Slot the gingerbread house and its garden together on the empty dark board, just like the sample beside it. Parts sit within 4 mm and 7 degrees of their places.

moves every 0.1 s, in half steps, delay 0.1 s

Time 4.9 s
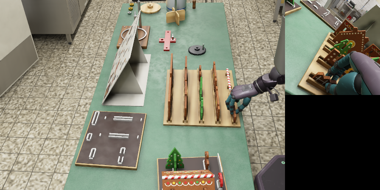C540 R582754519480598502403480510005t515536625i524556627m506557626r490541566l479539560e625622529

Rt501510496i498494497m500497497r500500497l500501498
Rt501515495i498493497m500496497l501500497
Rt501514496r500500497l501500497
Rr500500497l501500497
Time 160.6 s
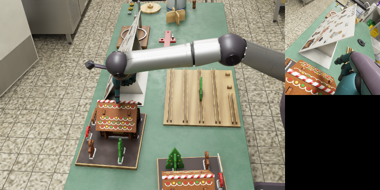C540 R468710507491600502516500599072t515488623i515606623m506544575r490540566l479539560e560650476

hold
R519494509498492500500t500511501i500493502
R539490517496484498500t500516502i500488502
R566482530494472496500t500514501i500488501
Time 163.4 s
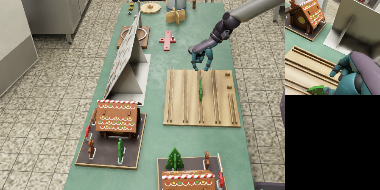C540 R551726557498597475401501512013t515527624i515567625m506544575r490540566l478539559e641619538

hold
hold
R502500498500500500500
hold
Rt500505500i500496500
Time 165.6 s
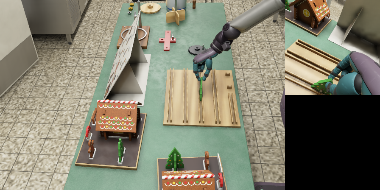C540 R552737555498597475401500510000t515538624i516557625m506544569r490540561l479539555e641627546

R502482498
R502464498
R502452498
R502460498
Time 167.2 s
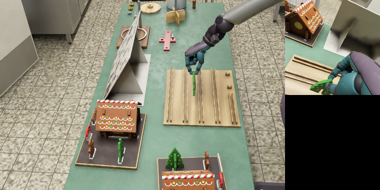C540 R540721546499597475404506527000t515537624i516557626m506544566r490541559l479540554e629613528

R399444423501542488500e421472395
R398444421501542490500e427484405
R398444421501542490500e430492409
R398444421501544490500
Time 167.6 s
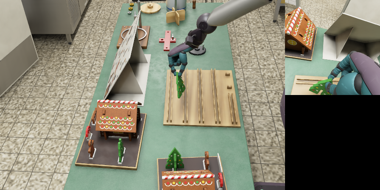C540 R522712533500597475414513549000t516537624i516557626m506544566r490542559l478540553e614607510

R398444421499544488500
R398446419501544490500
R400452419501544490500
R404458414501546492500
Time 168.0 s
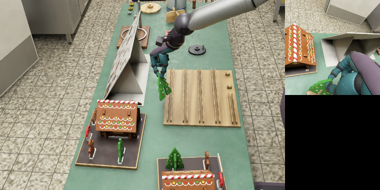C540 R504702520501597475431518570000t516537624i516557626m506544566r490542559l478540553e602608496

R408464414504548494500
R416474413504548496500
R422482413506546500500
R434494414508546503500
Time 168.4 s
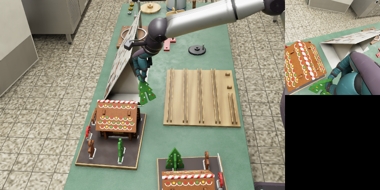C540 R487696505498597477454519587000t516537624i516557626m506544566r490542559l478540553e588615485

R442504416510546505500
R454518417511546507500
R463528420513544511500
R471536422515544513500
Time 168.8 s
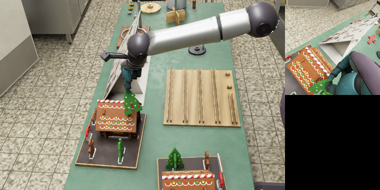C540 R475696490491598484479514597000t516537624i516556626m506544566r490542559l478540553e576626473

R475540424515542515500
R477542425515542515500
R479542429515540513500
R484544443511532511500
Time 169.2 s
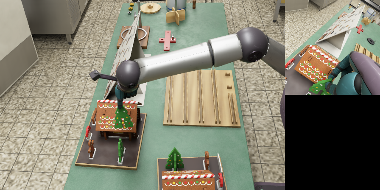C540 R469703477480598497504504600000t516537624i516557626m506544566r490542559l478540553e568639461

R491544462509522507500
R497530482
hold
hold
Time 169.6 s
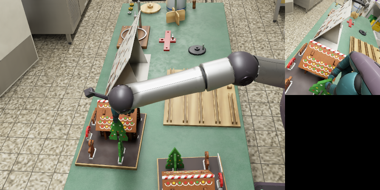C540 R466711469476597507520498598000t516537624i516557626m506544566r490542559l478540553e563652454

hold
R504502502502496500500t500505499i501494498
R504504500506494500500
R504506500510492499500
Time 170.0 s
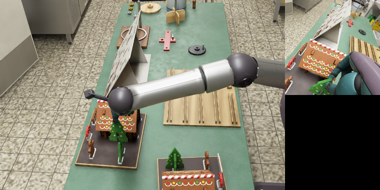C540 R466711469476597507520498598000t516537624i516556626m506544566r490542559l478540553e563653454

R504504500510490499500
R504504502
hold
hold
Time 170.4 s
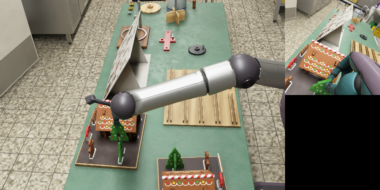C540 R466712469476596511515493599000t515537624i517556625m506544566r490542559l478540553e564652452

hold
R502496504496504500500
R502494504492506503500
R502500504492506503500
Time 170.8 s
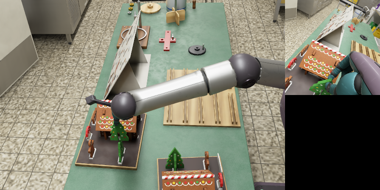C540 R466712469476597510515493599000t515537624i517556625m506544566r490542559l478540553e564652452

R504510504
R504516504
R504520502
R502528502
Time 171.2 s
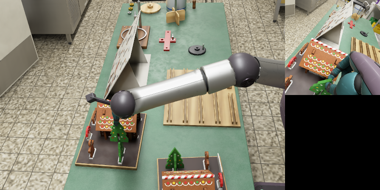C540 R466714469475597508517496598000t515537624i517556625m506544566r490542559l478540553e563652453

R502540502
R502548504
R502550502e490522505
R504550502
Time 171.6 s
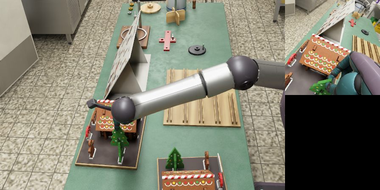C540 R466720469475597508517496598000t515537624i517556625m506544566r490542559l478540553e563654453

R504550504
R504550502
R502546502
R502538502
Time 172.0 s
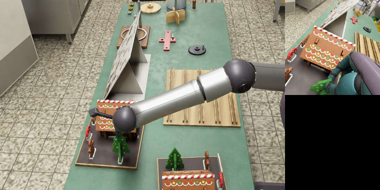C540 R466729469475597508517496598000t515537624i517556625m506544566r490542559l478540553e561657453

R502528502
hold
R504506502
hold
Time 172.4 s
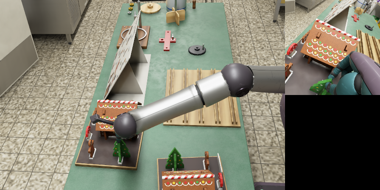C540 R466735469475597508517496598000t515537624i517556625m506544566r490542559l478540553e560660453

hold
Rt501504499i500496499
Rt500501500i500499500
Rt500499500i500501500
Rt500497500i500503500
Rt500495500i500505500
Rt500483500i499517500m500499503r500499503l500499502
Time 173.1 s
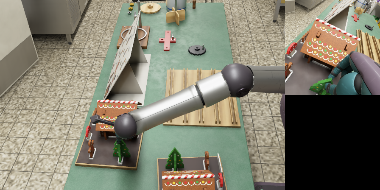C540 R466735469475597508517496598000t516535624i516558626m506544566r490542559l478540553e560660452

Rm500500505r500498503l501498503
Rt500489500m500500505r500498504l501498503
Rm500500505r500499503l501499503
hold
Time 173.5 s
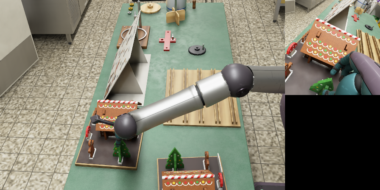C540 R466735469475597508517496598024t516520625i515574626m506544571r491540562l479538556e560660452

Rr500500502
Rl500500501
R504494502r500500502
R508480501l500501501
R514462499
